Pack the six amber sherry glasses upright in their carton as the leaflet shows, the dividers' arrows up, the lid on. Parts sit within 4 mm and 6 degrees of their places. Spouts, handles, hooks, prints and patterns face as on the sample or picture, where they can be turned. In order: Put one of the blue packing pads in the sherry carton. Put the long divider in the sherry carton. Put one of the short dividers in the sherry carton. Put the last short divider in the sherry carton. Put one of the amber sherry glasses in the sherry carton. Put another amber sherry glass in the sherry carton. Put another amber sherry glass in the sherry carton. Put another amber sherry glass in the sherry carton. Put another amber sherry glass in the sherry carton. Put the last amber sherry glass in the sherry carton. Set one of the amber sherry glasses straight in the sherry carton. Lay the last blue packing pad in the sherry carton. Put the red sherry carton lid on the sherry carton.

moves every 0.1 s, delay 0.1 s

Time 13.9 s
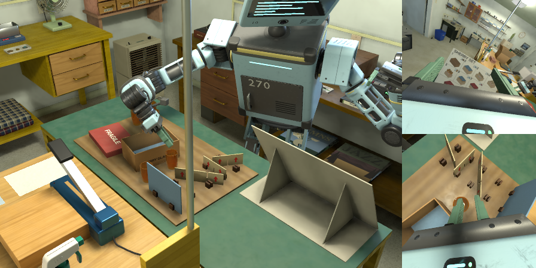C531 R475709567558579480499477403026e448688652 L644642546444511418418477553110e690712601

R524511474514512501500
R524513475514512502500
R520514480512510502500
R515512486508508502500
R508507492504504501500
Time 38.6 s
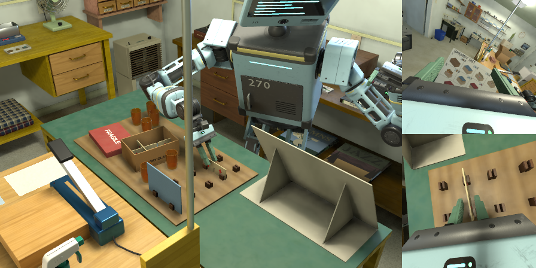C531 R509728568540581458427500432026e448692657 L644642546444511418418477553110e690712602

hold
R500500500500500500474
hold
hold
hold
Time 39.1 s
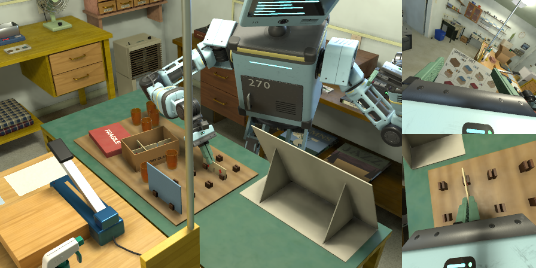C531 R509728568540581458427500432002e448692657 L644642546444511418418477553110e690712602

hold
hold
R500487500
R499473500
R496462502
R492460505
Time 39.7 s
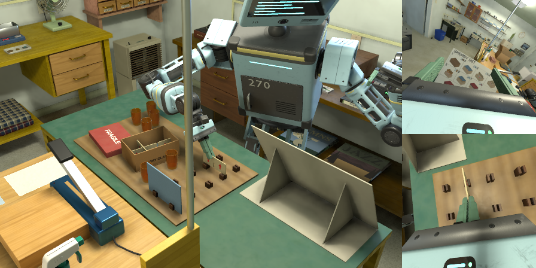C531 R509720568540581457427500432002e447690656 L644642546444511418418477553110e690712602

R479466512501502501500
R465476519502503501500
R457484524502503501500
R454488525502504501500
R454490526502504502500e488481540
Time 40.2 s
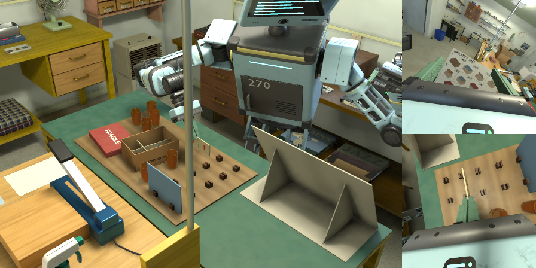C531 R490704579536583457423501436002e439679670 L644642546444511418418477553110e690712602

R454490526502504502500
R454490525502504501500
R455492525502504501500
R456496524502504502500
R460501522502504502500
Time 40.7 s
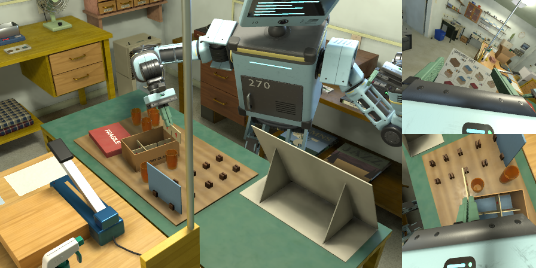C531 R467700591531585457419500442002e436671686 L644642546444511418418477553110e690712602

R467507518502503501500
R476510514501502501500
R487507507
R496502502
hold
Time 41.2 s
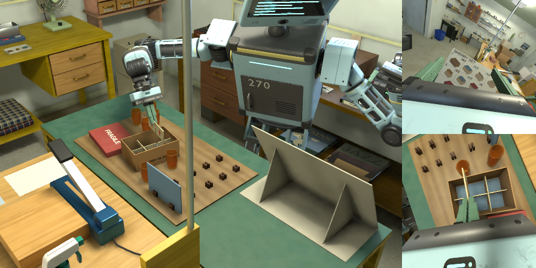C531 R454703598528586458416500445002e437667698 L644642546444511418418477553110e690712601

hold
R501507500
R501512500
R502511498
R502508497
R501511498498501498500
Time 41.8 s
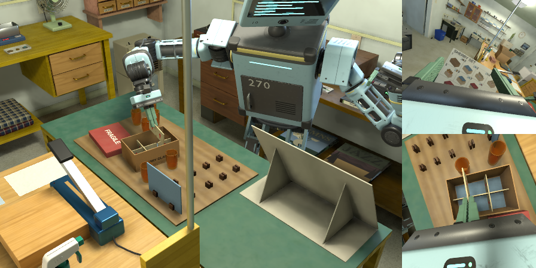C531 R454707598528586458416500445002e437668697 L644642546444511418418477553110e690712601

R500516501496501497500
R499521503495500497500
R498524503495500497500
R499522501497500498500
R499520501499500499500
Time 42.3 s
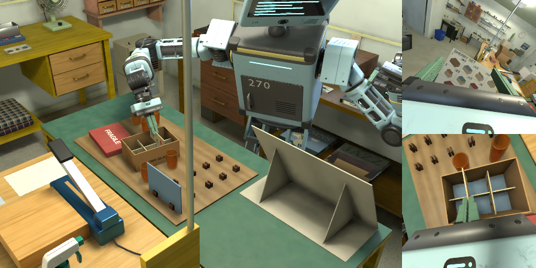C531 R454717598532581451416500446002e437669702 L645642546444511418418477553110e690712601

R499520500
R499519500
R500518501
R500516501
R500511501
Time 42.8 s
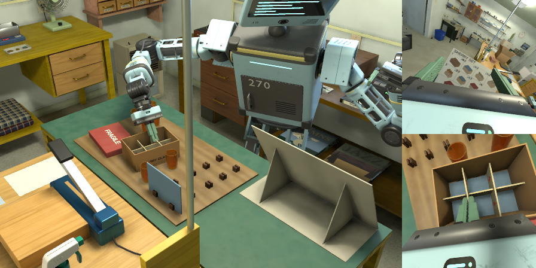C531 R454725598533580450416500446002e438671702 L645642546444511418418477553110e690712602

hold
hold
hold
R500503501
R500501501501500500511
R500500501
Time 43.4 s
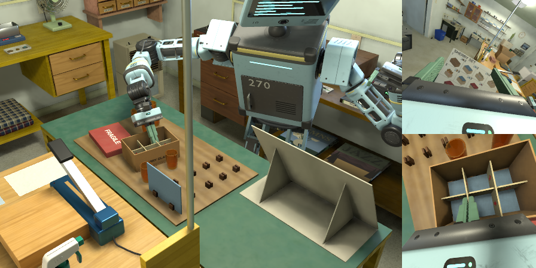C531 R454726599532581451416500446010e438671702 L644642546444511418418477553110e690712602

hold
hold
hold
hold
R500487499
R500473499
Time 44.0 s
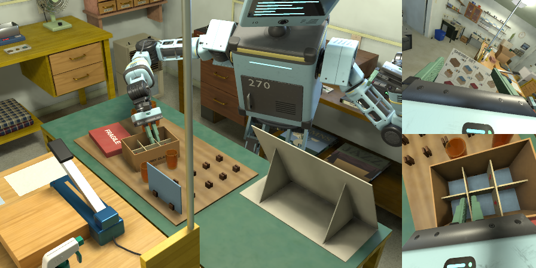C531 R454725599532581451416501446013e438670702 L644642546444511418418477553110e690712601

R499464498
R498463493
R495471476499499499500e496503477
R491482459498499498540e496513461
R489489449497500498540
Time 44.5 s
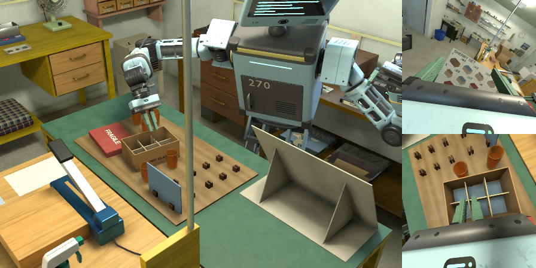C531 R452708591533580450416501445013e436671693 L645642547444511418418477553110e690712601

R489494448496500498540
R490500450496500498532
R492505453497501499500
R496511461497501499500
R498514471
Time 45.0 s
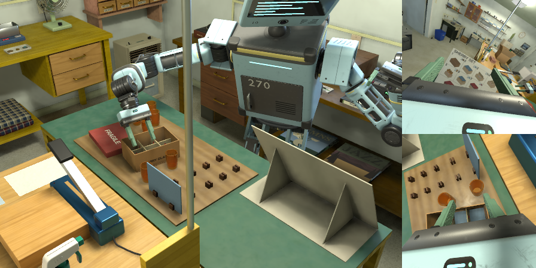C531 R448707565537576446417501445065e439679668 L644642546444511418418477553110e690712601

R499511485499500500500
R500503496499500500500
hold
hold
R502509496
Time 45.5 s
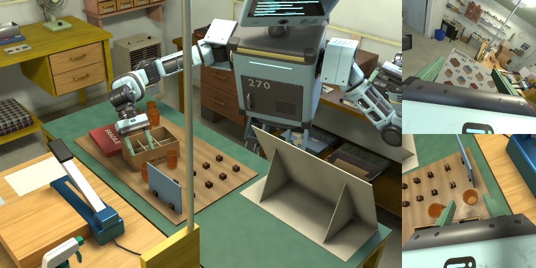C531 R448710559537575445417501445065e441680664 L644642546444511418418477553110e690712601

R504517492
R505521491
R505520493
R504518495
R502514497
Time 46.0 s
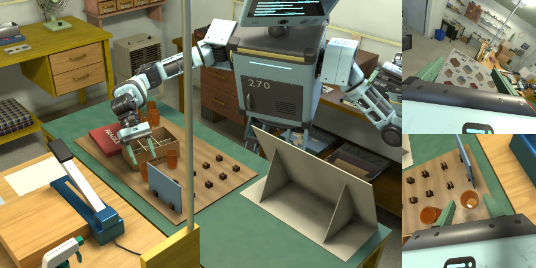C531 R450719555537575445417501445065e443684661 L644642546444511418418477553110e690712601

R501508498
R501504499
hold
hold
R499500500500500500475
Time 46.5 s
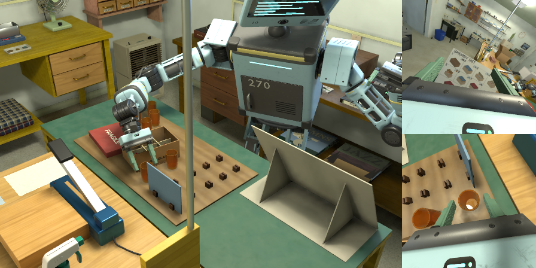C531 R450722555537575445417500445065e443685661 L644642546444511418418477553110e690712601

hold
R500500500
hold
hold
R500500500500500500491
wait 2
R500488500
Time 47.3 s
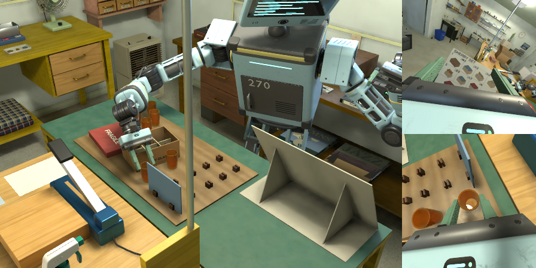C531 R450722555537575445417500445046e443685661 L644642546444511418418477553110e690712601

R500474500
R501462502500499500500
R503459506500497500500
R507462516500492500500
R512469527500486500500
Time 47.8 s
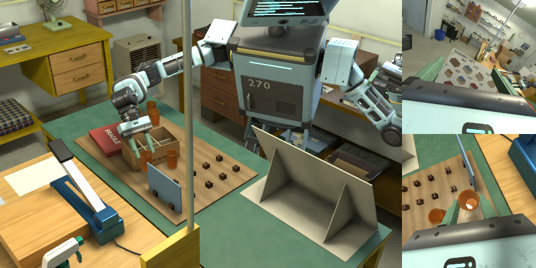C531 R451706557539575446419500442046e441678662 L644642546444511418418477553110e690712601

R515476533500483500500
R516480535500482499500
R516483536500481499500
R515485536500481500500
R515489534500481500500
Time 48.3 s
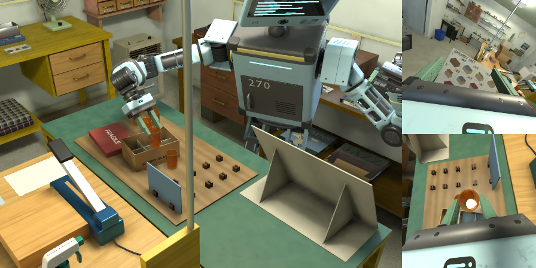C531 R458695573553574459438500421046e438675669 L644642546444511418418477553110e690712601

R514494532500481499500
R512504529501481499500e499498509
R510512525501482500500
R507517518500485500500
R505519512500489500500
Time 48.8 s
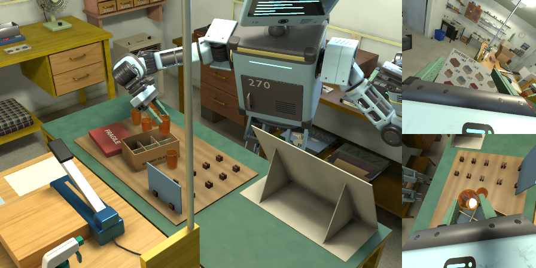C531 R465694590563575480469500405046e437674675 L644642546444511418418477553110e689712602

R502512506500494500500
hold
hold
R500507500
R500515500
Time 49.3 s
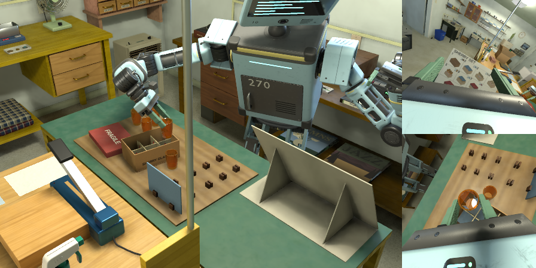C531 R466699593565575486479500402046e438676675 L644642546444511418418477553110e689712602

R500522500
R500525500
R500526500
R500524500
R500519500
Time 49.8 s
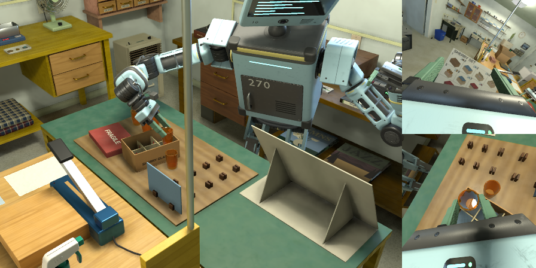C531 R466712593565575486479500402046e439681677 L644642546444511418418477553110e689712602

R500516500
R500514500
R500513500
R500507500
R500502500
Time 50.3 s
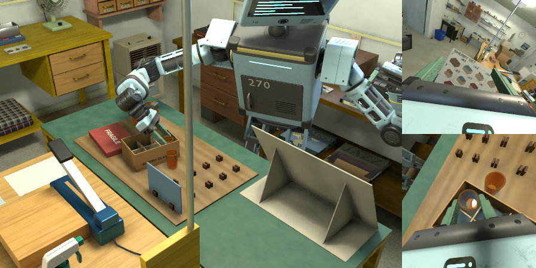C531 R466720593565575486479500402046e439683677 L644642546444511418418477553110e689712602

hold
hold
R500500500500500500510
R500500500500500500504
hold
hold
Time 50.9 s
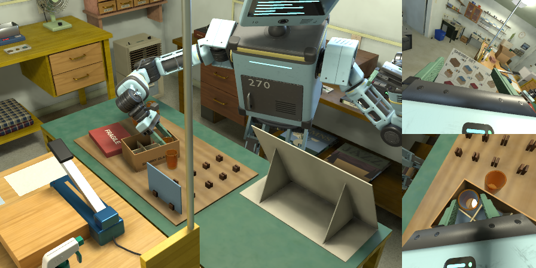C531 R466720593565575486479500402050e439683677 L644642546444511418418477553110e689712602

hold
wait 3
R500488500
R500476499500501500500
R501470495501504501500
R503473489502508503515
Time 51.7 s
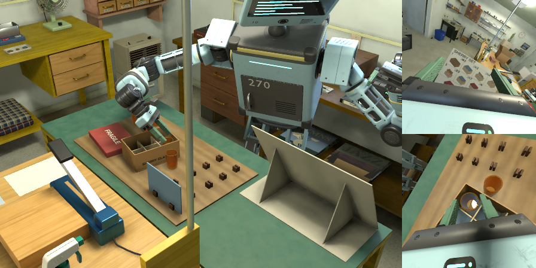C531 R466714593565575485478500403050e439681677 L644642546444511418418477553110e689712602

R504482483502512504500
R504492480503515505500
R504498480503517506500
R504499480503517506500
R504501481503516506500e500495491
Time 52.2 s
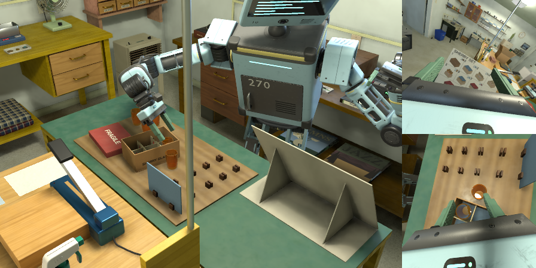C531 R469707582551582473450502413065e439678672 L644642546444511418418477553110e689712602

R504504482503516506500
R503506486502514505500
R503506491501510503500
R502504496501505502500
hold
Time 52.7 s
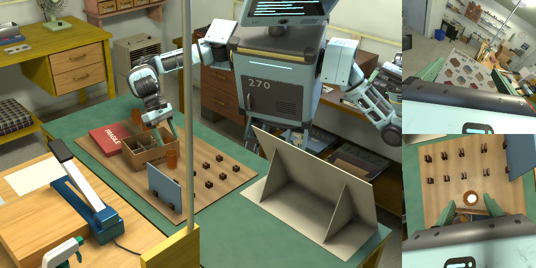C531 R470710576537587467433501426065e439677668 L644642546444511418418477553110e690712602

hold
R499500500
R500501499
R502509497
R505518496
R506522496
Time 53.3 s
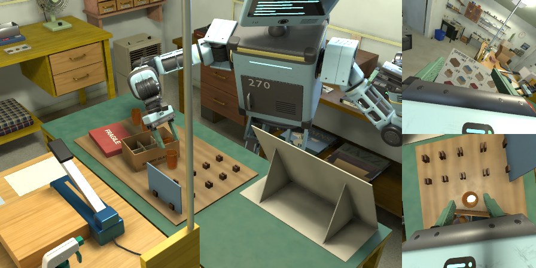C531 R471713574537587467433500426065e440679668 L644642546444511418418477553110e690712602

R505522496
R503519496
R502515497
R501509499
R501504500
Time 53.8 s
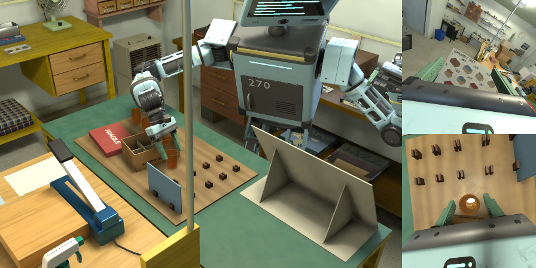C531 R473722573537587467433501426065e441683667 L644642546444511418418477553110e690712602

hold
hold
R500500500500500500475
hold
hold
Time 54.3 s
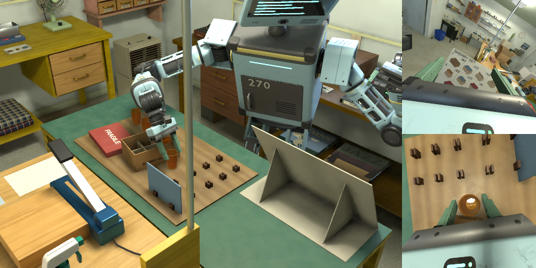C531 R473723573537587467433500426049e441683667 L644642546444511418418477553110e690712602

hold
hold
R500500500500500500493
R500500500500500500504
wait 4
R500489500
R499476500
R499465500
R499460501500501500500
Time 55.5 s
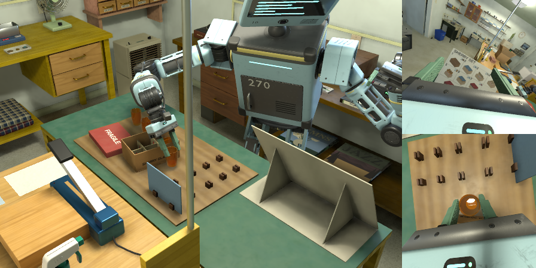C531 R473716573537587467433500426045e440680666 L644642546444511418418477553110e690712602

R495458503500503500500
R490461505500507500500
R484472508500512500500
R479484511500515500500
R476492512500517500500
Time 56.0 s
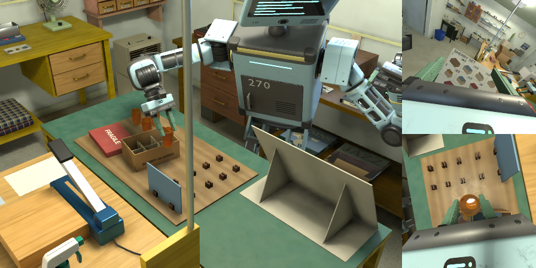C531 R468697576532587462423500436045e438673670 L644642546444511418418477553110e690712602

R477497512500517500500
R479502511500517500500
R481505509500517500500
R486508507500514500500
R492509505500510500500
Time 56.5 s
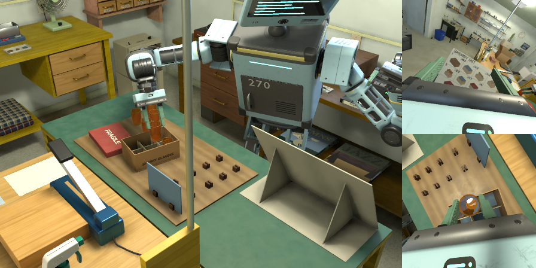C531 R457697581520587454408500461045e436671679 L644642546444511418418477553110e690712602

R496506502
R499502500500501500500
R500500500
hold
R500501500
R500508500e500499501
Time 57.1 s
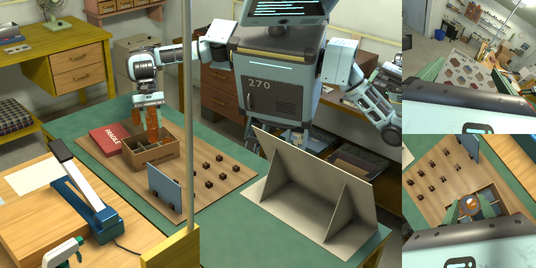C531 R454699582515587453405500470045e436671682 L644642546444511418418477553110e690712602

R500515500e500500503
R500521500
R500526500
R500526500
R500523500500501500500
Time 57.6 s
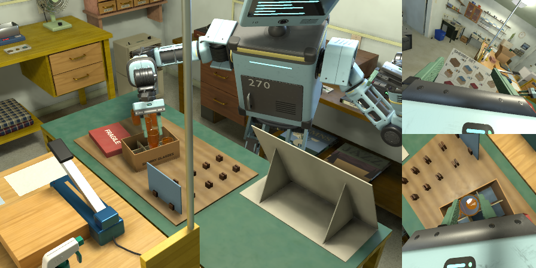C531 R454710582515587453405500470045e437674684 L644642546444511418418477553110e690712602

R501519500
R501516500
R500515501
R500513500
R500507500
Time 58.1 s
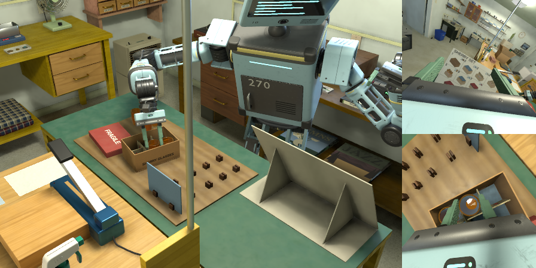C531 R455720582515587453405500470045e437676685 L644642546444511418418477553110e690712602

R500502500
hold
hold
R500501500500500500510
R500501500500500500505
hold
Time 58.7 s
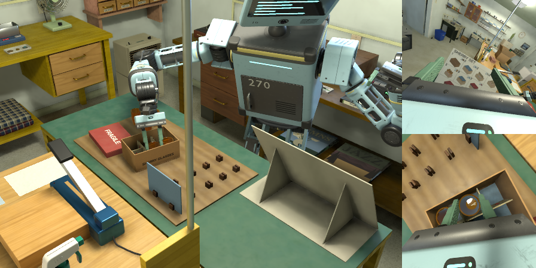C531 R455721582515587453404500470054e437676685 L644642546444511418418477553110e690712602

hold
hold
hold
R499488500
R499475500
R500470500
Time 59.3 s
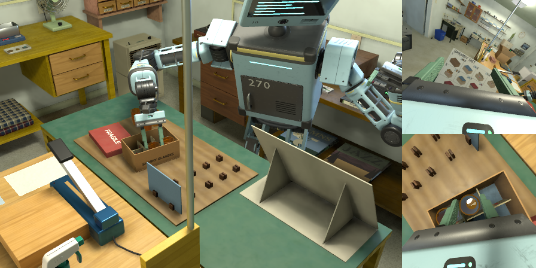C531 R454716582515587452404500470050e437675684 L644642546444511418418477553110e690712602

R501474500
R500483499
hold
hold
hold
B500498497
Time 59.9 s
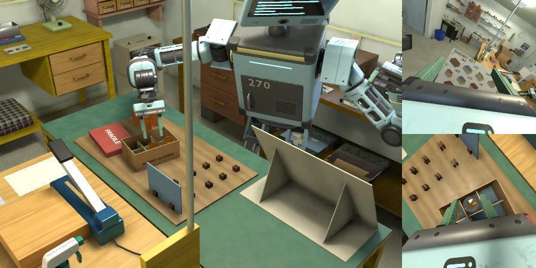C531 R454708582515587452404500470050e437673683 L644642546444511418418477553110e690712602

B498493489
B496487478
B494480467
B493474457
B492470450
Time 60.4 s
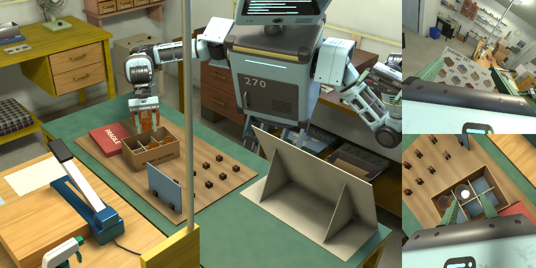C531 R445708593512587452403500476050e433673696 L633642546439511422422477558110e681712599

B491469446
B490468445
B491468447
B492471451
B493475457
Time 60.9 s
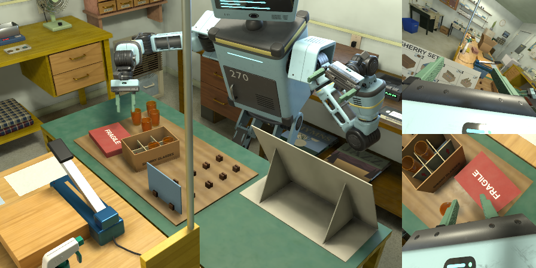C531 R416708639501587450400500498050e427673745 L589642552423511437436477574110e645712592

R501500499 B494480466
B496486477
B498493488
B500497493
B501494488
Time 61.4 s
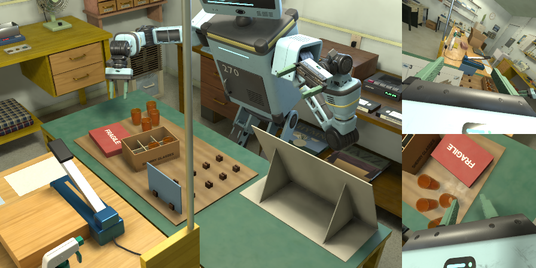C531 R407708661497587450400500508050e428673761 L571642558418511445444477579110e633712592

B502486477
B502478466
B502473457
B503469450
B503467446
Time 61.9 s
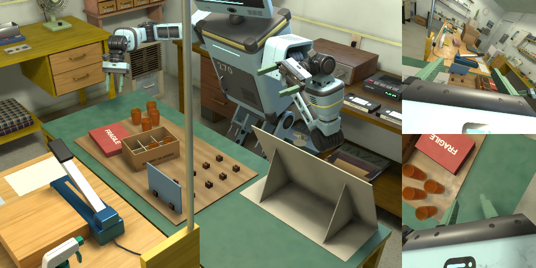C531 R396708685491587451402500519050e429673787 L546642563411511455454477585110e609712590

B503467445
B502469447
B502471451
B502475458
B502481468
